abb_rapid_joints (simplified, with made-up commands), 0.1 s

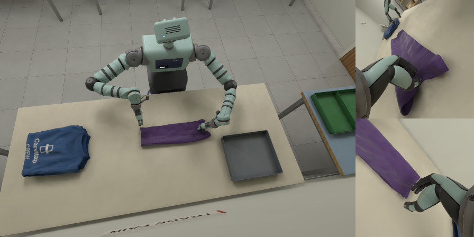R joints 50 75 -34 136 81 -101 99, 466 -234 82, 0 0 -100, 100 0 0, 34, tips 13 16 105, 18 63 105, 4 63 105. L joints 59 51 -35 82 124 -93 -32, 558 190 12, 0 -2 -100, -1 100 -2, 8, tips 14 -34 100, 17 -52 103, 4 -58 104. Torso joints 165. Base. Camera 955 -130 1202, -39 12 -92, 15 99 6
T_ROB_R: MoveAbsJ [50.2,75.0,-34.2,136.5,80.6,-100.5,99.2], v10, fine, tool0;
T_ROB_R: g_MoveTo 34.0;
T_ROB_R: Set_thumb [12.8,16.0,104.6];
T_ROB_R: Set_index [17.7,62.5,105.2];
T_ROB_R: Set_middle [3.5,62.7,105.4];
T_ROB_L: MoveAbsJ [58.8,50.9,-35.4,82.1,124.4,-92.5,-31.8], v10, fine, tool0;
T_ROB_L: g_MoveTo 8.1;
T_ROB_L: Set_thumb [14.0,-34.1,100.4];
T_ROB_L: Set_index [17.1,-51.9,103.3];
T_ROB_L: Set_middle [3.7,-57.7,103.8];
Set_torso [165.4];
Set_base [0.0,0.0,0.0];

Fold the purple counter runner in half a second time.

T_ROB_R: g_MoveTo 34.3;
T_ROB_R: Set_thumb [12.2,16.6,104.6];
T_ROB_R: Set_index [17.7,62.1,105.2];
T_ROB_R: Set_middle [3.6,62.8,105.3];
T_ROB_L: MoveAbsJ [58.8,50.7,-35.5,82.1,124.2,-92.3,-31.8], v20, fine, tool0;
T_ROB_L: g_MoveTo 9.2;
T_ROB_L: Set_thumb [13.4,-31.0,101.9];
T_ROB_L: Set_index [17.1,-51.9,103.7];
T_ROB_L: Set_middle [3.6,-55.5,103.8];
Set_base [-0.1,0.1,0.0];
